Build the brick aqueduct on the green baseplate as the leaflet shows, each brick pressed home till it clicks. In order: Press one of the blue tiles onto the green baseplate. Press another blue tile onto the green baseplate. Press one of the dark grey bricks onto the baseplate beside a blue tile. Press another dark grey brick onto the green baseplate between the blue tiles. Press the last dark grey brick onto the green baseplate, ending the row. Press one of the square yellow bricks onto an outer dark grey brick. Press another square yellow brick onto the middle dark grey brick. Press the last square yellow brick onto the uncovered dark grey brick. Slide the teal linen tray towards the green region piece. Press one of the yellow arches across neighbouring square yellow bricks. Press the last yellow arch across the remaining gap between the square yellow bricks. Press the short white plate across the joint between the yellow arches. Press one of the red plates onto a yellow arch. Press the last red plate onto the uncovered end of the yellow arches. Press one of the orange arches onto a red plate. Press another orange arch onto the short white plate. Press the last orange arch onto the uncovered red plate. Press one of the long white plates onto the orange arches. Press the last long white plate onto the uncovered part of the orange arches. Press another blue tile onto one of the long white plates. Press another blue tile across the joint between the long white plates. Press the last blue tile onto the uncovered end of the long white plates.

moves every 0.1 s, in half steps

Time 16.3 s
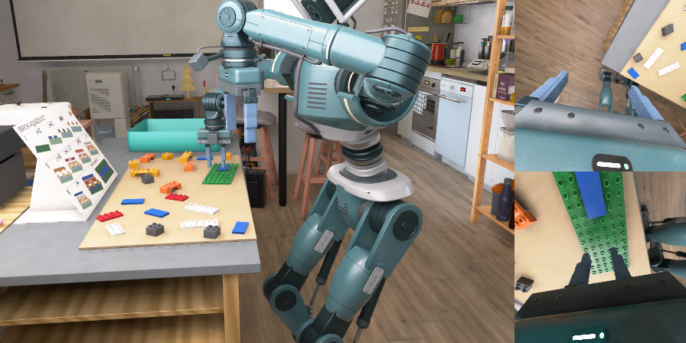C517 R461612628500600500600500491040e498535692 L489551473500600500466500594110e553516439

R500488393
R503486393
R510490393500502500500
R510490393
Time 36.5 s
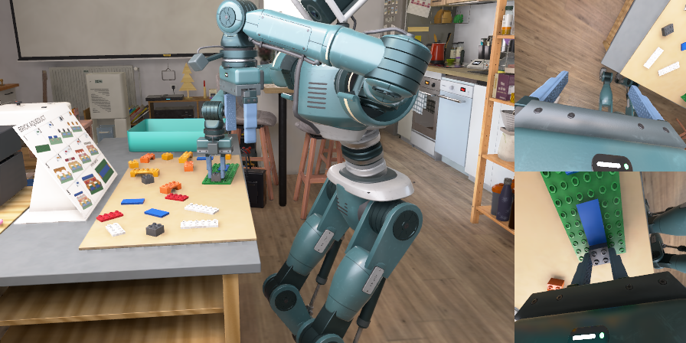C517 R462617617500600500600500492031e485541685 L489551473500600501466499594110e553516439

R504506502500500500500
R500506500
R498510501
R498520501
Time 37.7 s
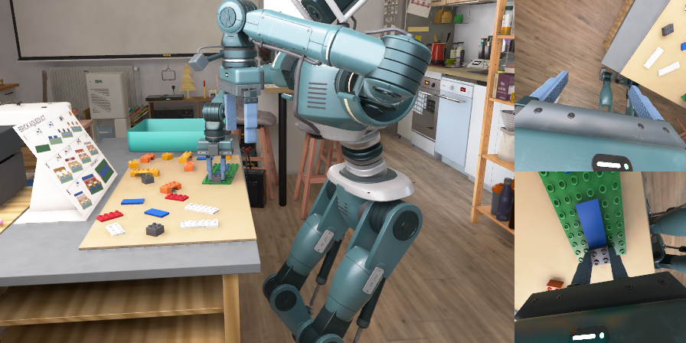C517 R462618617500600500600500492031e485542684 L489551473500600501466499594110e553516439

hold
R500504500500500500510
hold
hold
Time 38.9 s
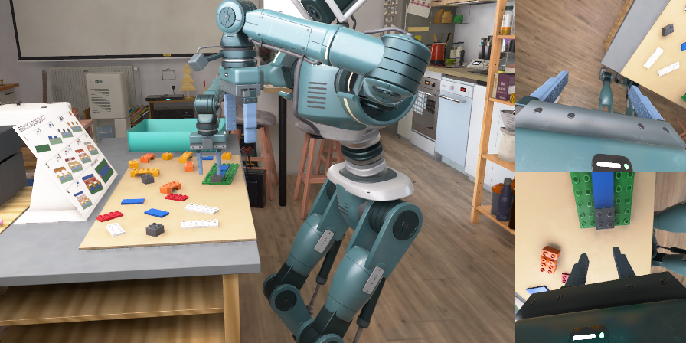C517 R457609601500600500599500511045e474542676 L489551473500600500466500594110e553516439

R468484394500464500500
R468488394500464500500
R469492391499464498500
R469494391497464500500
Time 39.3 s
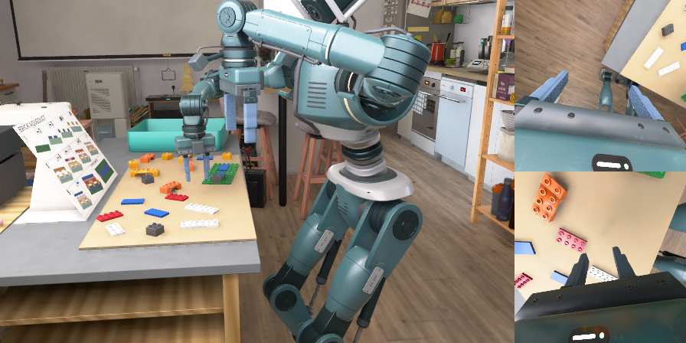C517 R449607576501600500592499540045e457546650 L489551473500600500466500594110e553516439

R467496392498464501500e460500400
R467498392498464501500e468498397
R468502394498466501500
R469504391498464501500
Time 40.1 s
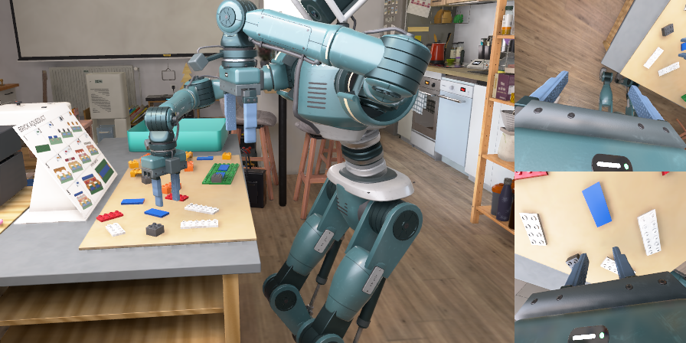C517 R435609534500600500562500578045e453546609 L489551473500600500466500594110e553516439

R472520409498470501500
R477522425498474501500
R483522448498480501500
R488520467498488501500
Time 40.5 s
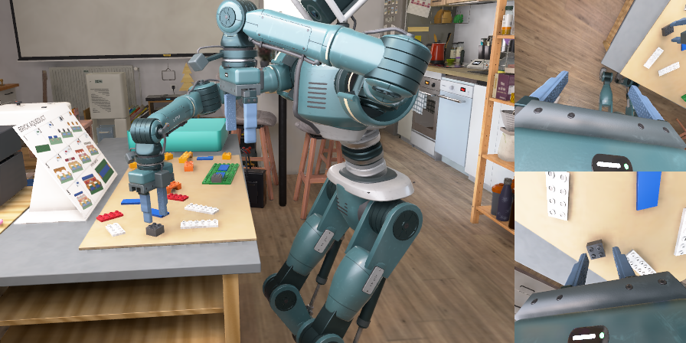C517 R431612519500600500548500588045e459548589 L489551473500600500466500594110e553516439

R494514485500494500500
hold
hold
hold
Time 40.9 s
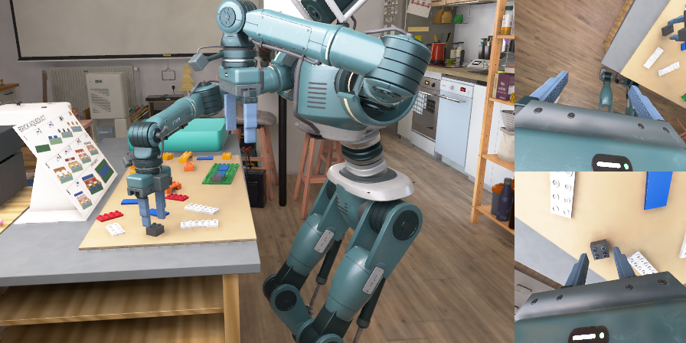C517 R430613518500600500546500589045e460548586 L489551473500600500466500594110e553516439

R500514500
R500526500
R503528500500502500500
R502520499
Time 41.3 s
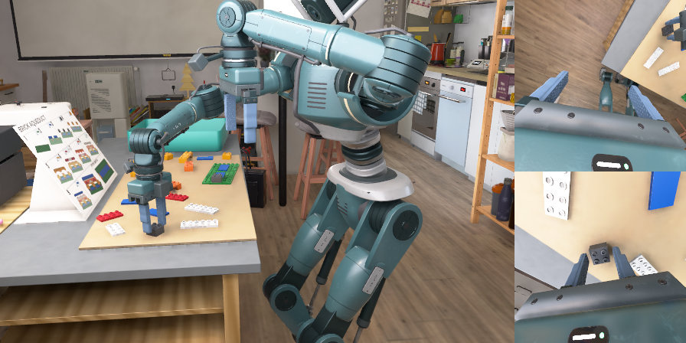C517 R431618518500600500547500588045e461550585 L489551473500600501466499594110e553516439

R502512499
hold
R498500501
hold
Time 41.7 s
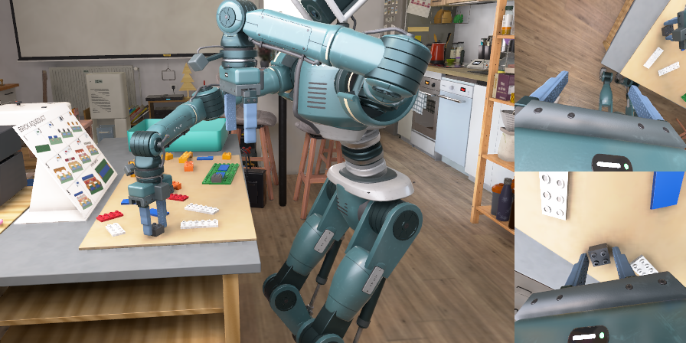C517 R431619518500600500547500588045e462551585 L489551473500600501466499594110e553516439

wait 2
R500500500500500500460
R500500500500500500460
R500500500500500500460
R500500500500500500466
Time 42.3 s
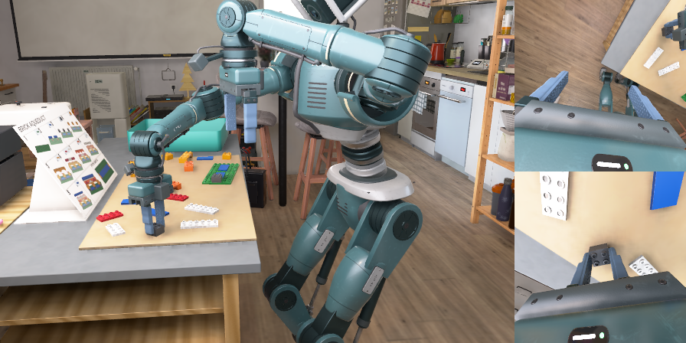C517 R431619518500600500547500588031e461551585 L489551473500600501466499594110e553516439

hold
hold
R502494506
R504482515500498500500
R508474537498496501500
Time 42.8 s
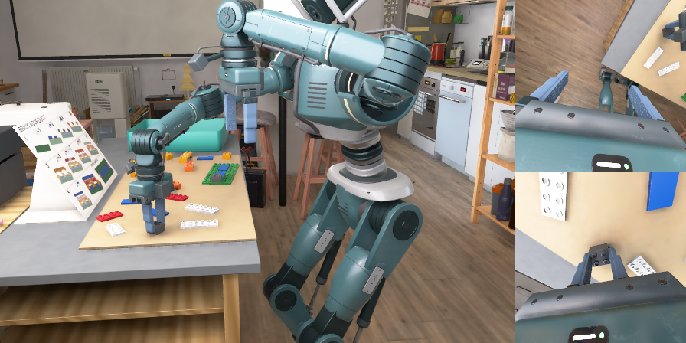C517 R431617519500600500547500589031e460550587 L489551473500600501466499594110e553516439

R516472568498494501500
R522476593500492500500
R525476604502490499500
R526478605502490499500
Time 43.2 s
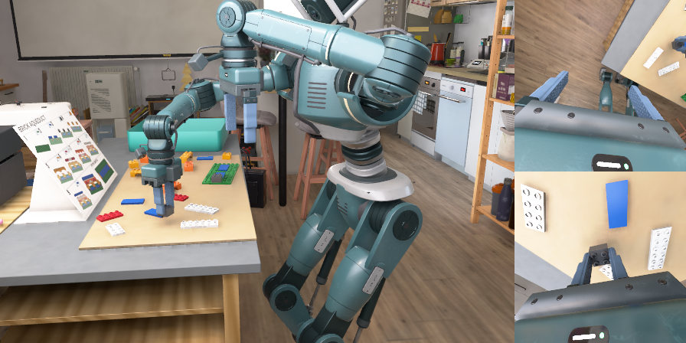C517 R435612537499600500541501591031e453548609 L489551473500600501466499594110e553516439

R527480607502490499500
R529484608502490499500
R527486607502490499500
R527488610500490500500
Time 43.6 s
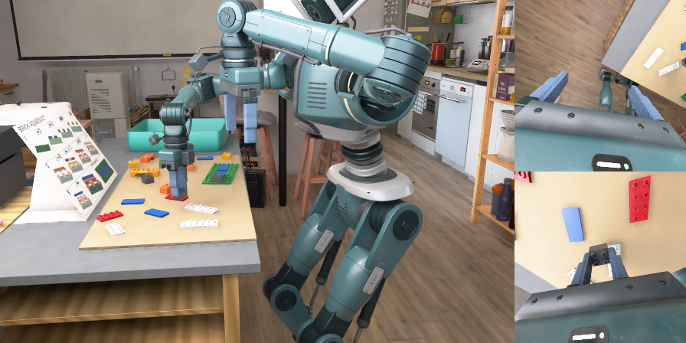C517 R442608559499600500535500594031e452545632 L489551473500600501466499594110e553516439

R527490610500490500500
R526490608502488499500
R527492607502488499500
R527494610502490499500
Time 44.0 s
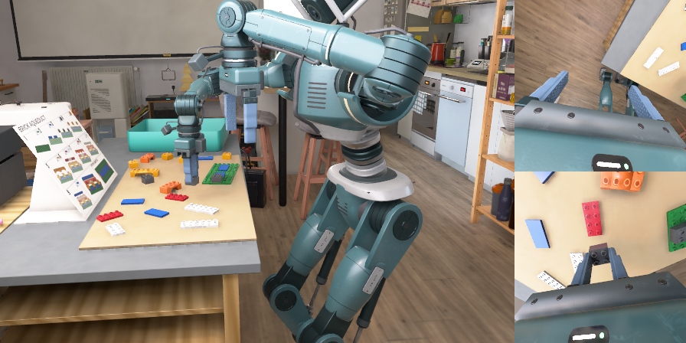C517 R448606581499600499527501596031e459543655 L489551473500600501466499594110e553516439

R527498610502490499500
R527500610502490499500
R529502608501490502500
R529504608501490502500
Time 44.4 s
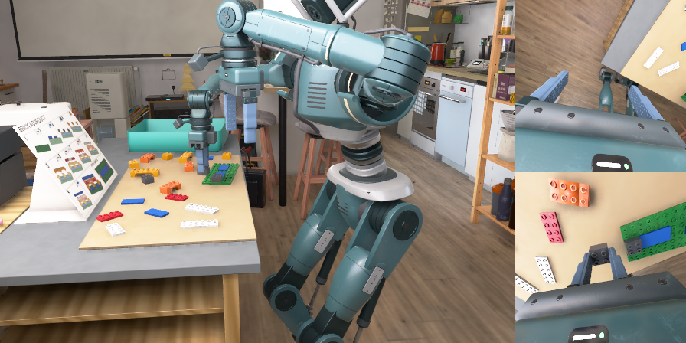C517 R454606604499600499520501598031e474540676 L489551473500600501466499594110e553516439

R526506608502490499500
R526510608502490499500
R526516605502490499500
R526520598501492502500
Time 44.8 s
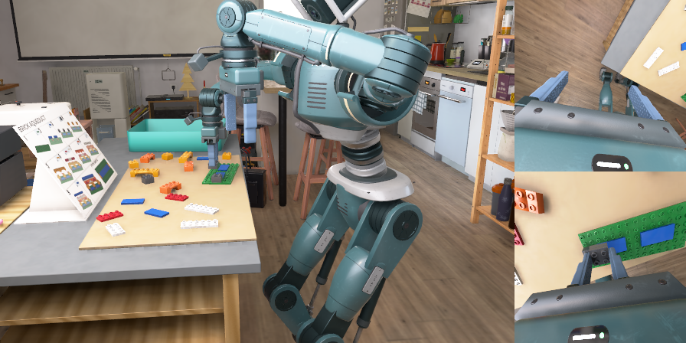C517 R460608626500600500513500599031e495535690 L489551473500600501466499594110e553516439

R521524584501492502500
R515524564
R510524543502496499500
R505518524
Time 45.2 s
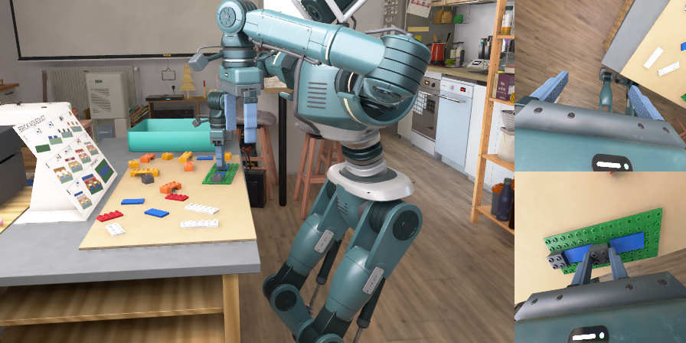C517 R464613640500600500509500600031e507532695 L489551473500600501466499594110e553516439

hold
hold
hold
hold
R500506497
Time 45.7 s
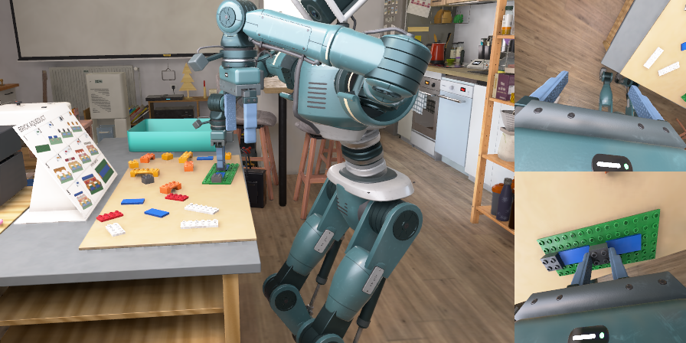C517 R464614641500600500508500600031e508531695 L489551473500600501466499594110e553516439

R499510496500498500500
R499510496
R499508498
R500506503
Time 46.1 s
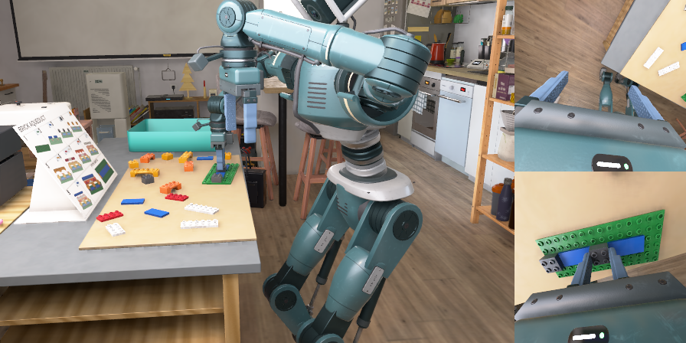C517 R464616641500600500507500600031e506532695 L489551473500600501466499594110e553516439

hold
R501504502
R502506499
R500506500
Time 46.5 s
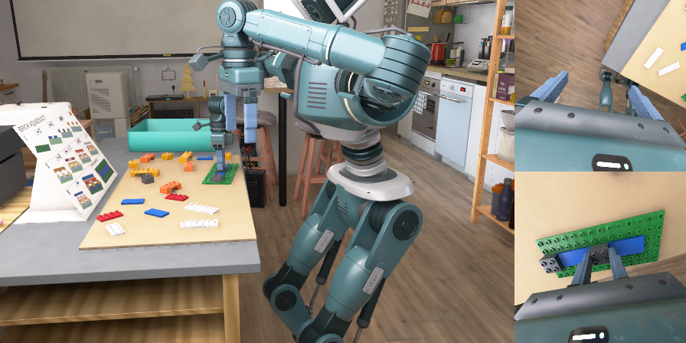C517 R464616641500600500507500600031e506532695 L489551473500600501466499594110e553516439

R498508501
R498512501
R500514500
hold
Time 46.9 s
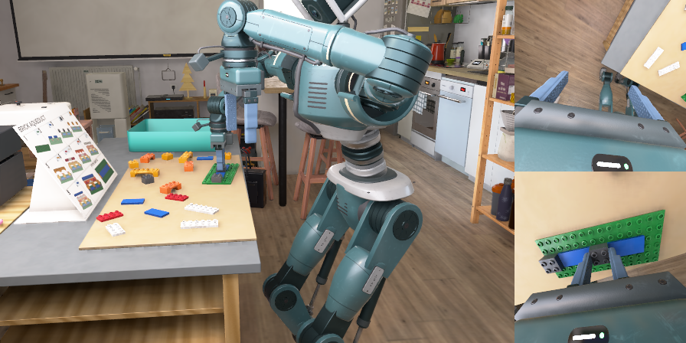C517 R464616641500600500508500600031e506532695 L489551473500600501466499594110e553516439

hold
R503510500
R504504502
R502504503500502500500
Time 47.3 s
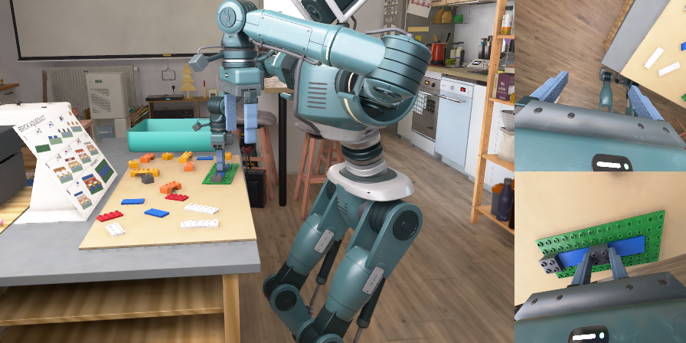C517 R464616641500600500507500600031e506532695 L489551473500600501466499594110e553516439

R500504503
R497504500
R499504498
hold
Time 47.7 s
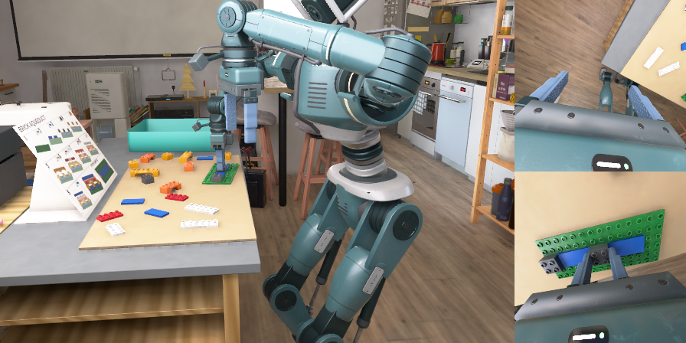C517 R464616641500600500508500600031e506532695 L489551473500600501466499594110e553516439

R500508500
R500510500
R501514502
hold
hold
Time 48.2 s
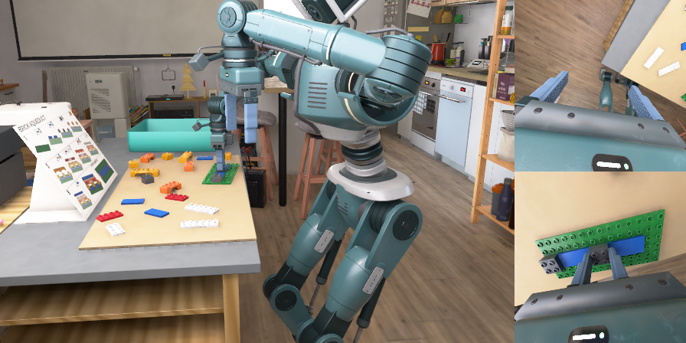C517 R464616641500600500508500600031e506532695 L489551473500600501466499594110e553516439

R503508500
R503504500
hold
R504504499
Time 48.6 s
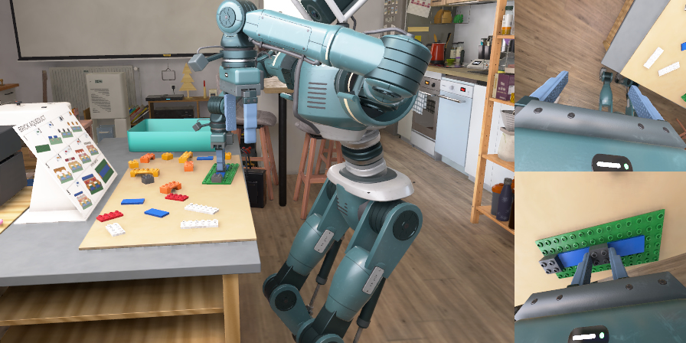C517 R464616641500600500508500600031e506532695 L489551473500600501466499594110e553516439

R503504498
R500504497
R500502497
R502502499
R501502502
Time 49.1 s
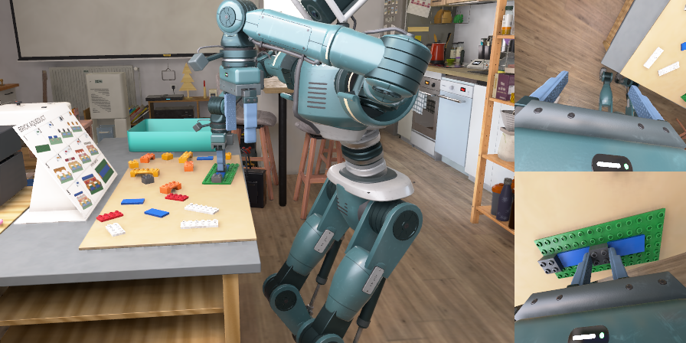C517 R464617641500600501508499600031e506532695 L489551473500600501466499594110e553516439

R501502504
hold
R498502504500500500500
R496502501
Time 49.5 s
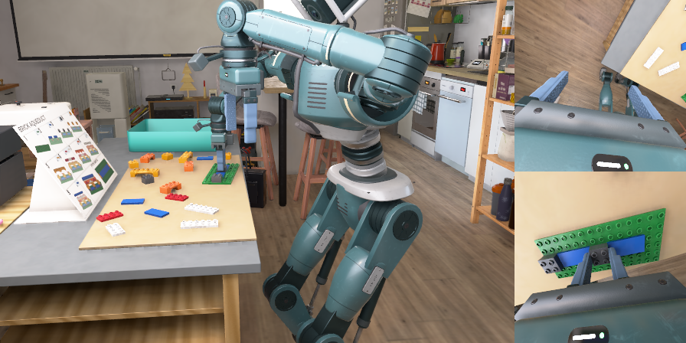C517 R464617641500600500508500600031e507532695 L489551473500600501466499594110e553516439

R494502499
R496502498
R498502497
hold
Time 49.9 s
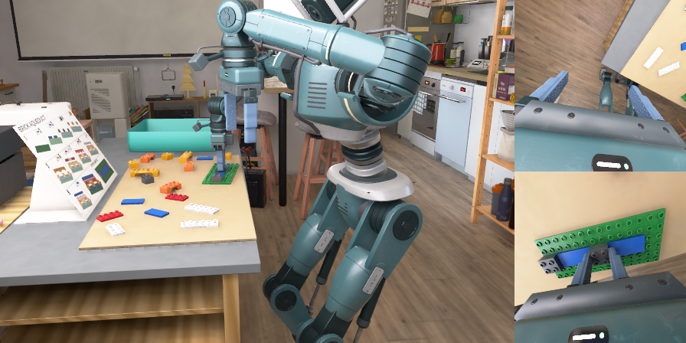C517 R464617641500600500508500600031e506532695 L489551473500600501466499594110e553516439

R500506500
R500508500
R500510500
R500512500
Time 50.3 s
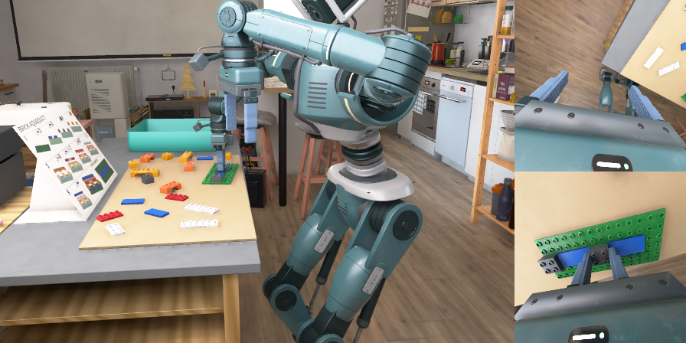C517 R464617641500600500508500600031e506532695 L489551473500600501466499594110e553516439

hold
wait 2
R499510498
R499514498
R500520500
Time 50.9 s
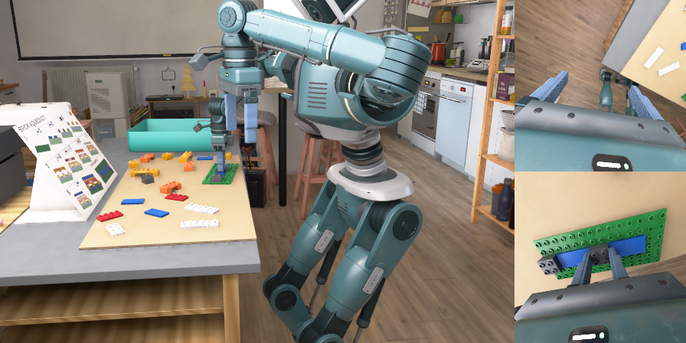C517 R464617641499600500508500600031e506532695 L489551473500600501466499594110e553516439

R500526500
R500528500
R500526500
R500516500
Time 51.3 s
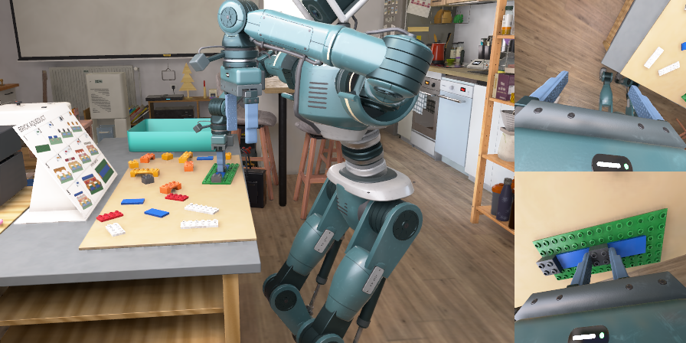C517 R464618641499600501508500600031e506532695 L489551473500600501466499594110e553516439

R500506500
R500504500
hold
hold
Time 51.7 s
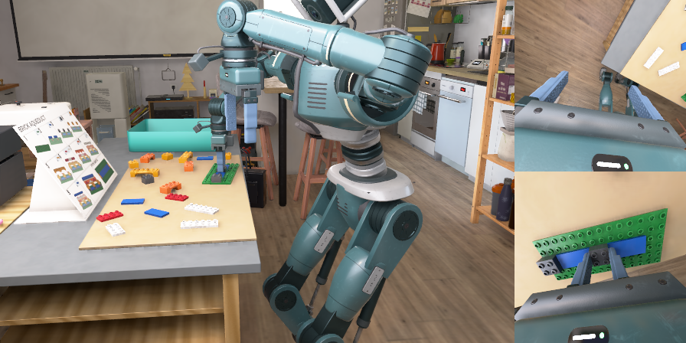C517 R464618641499600500508500600031e506532695 L489551473500600501466499594110e553516439

hold
R500502500499500498510
hold
hold
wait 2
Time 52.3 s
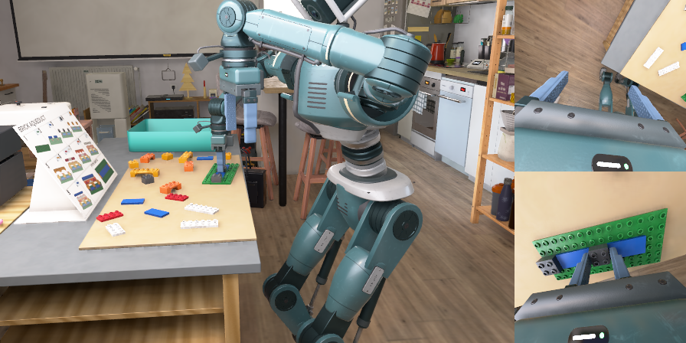C517 R464618641500600500508500600039e506532695 L489551473500600501466499594110e553516439

hold
R500498497500500500503
R499482498e510504503
R493464498500502500500
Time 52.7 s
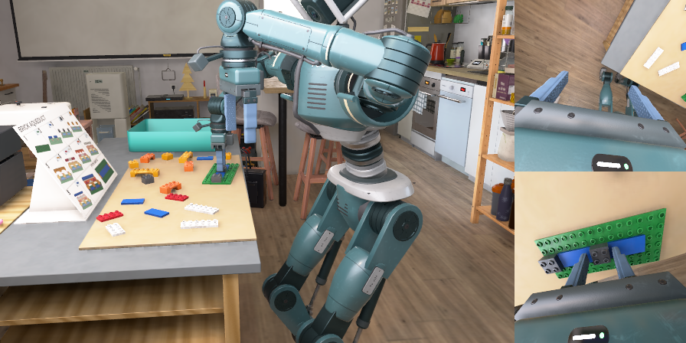C517 R464616641500600500508500600044e506532695 L489551473500600501466499594110e553517439

R466458491500514500500
R434460479500526500500
R411468471499534498500
R403476467499538498500e423514467
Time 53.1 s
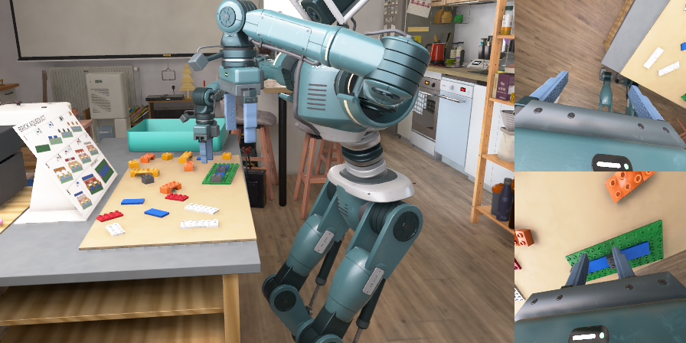C517 R450608637500600500527500596044e499535693 L489551473500600500466500594110e553517439

R400486467500540500500e418510461
R398492467500538500500e419506455
R399498468500538500500
R399500468501538502500
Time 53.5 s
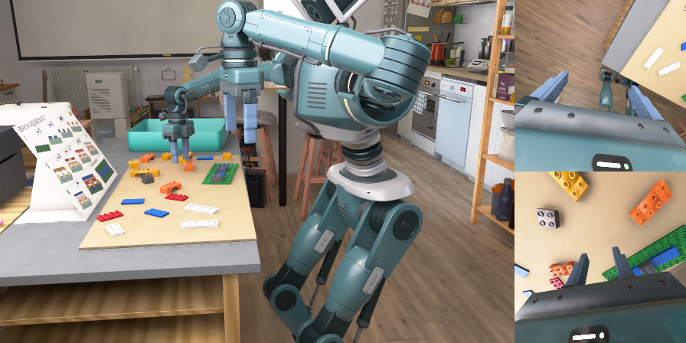C517 R428606630501600500553500585044e482537683 L489551473500600500466500594110e553516439

R400508467501538502500
R403516467498538501500
R417522472498534501500
R432524479500528500500
